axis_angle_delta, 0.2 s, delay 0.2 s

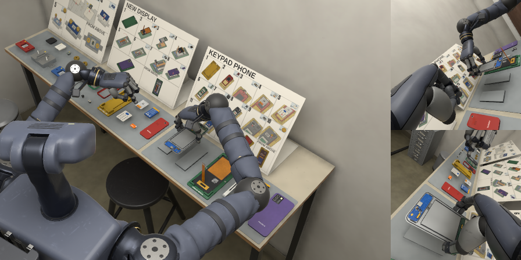R 610 -1 104, 1 1 -100, 25 97 1, 70, tips 15 3 124, 23 88 125, 7 89 125, -10 42 56, -22 42 51. L 603 215 166, 21 -54 -82, -30 76 -58, 0, tips 21 -44 81, 18 -48 125, 6 -44 74, -10 -40 66, -22 -39 60. Base. Camera -264 -514 1177, 60 34 -72, 49 -87 0

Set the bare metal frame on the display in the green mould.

right position: -1.9 -7.5 3.6; rotation: 0.13 0.79 0.60 0.8; gripper: 5.5; thumb: 0.1 1.5 0.0; index: -0.1 -0.8 0.0; middle: 0.0 -0.6 0.0; ring: 0.0 0.0 0.0; little: 0.1 0.0 0.0
left position: 0.0 0.0 0.0; thumb: 0.0 0.0 0.0; index: 0.0 0.0 0.0; middle: 0.0 0.0 0.0; ring: 0.0 0.0 0.0; little: 0.0 0.0 0.0
base: 0.0 0.0 0.0
